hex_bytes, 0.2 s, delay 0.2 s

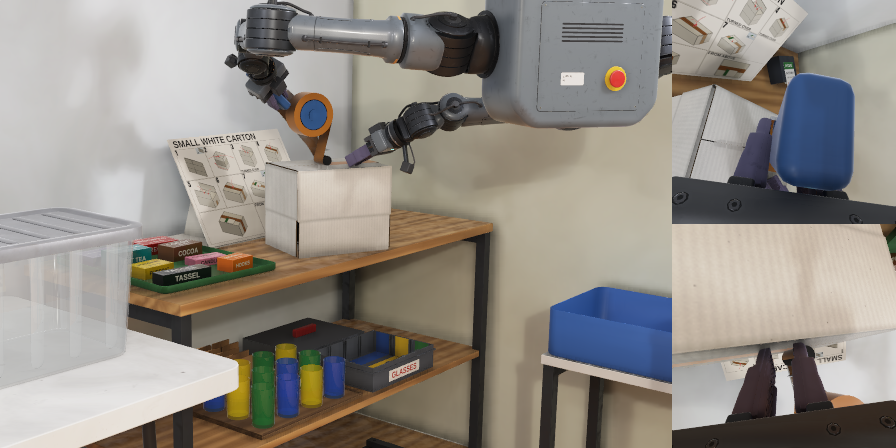R 50 320 2554, -74 51 44, -52 -1 -86, 20. L -140 172 2535, 21 52 83, 59 -74 32, 26. Base. Camera 551, 0 19 98, 100 -1 0

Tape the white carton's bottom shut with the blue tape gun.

800800800800800800C9790B5BC6C26BE807703FED800800800
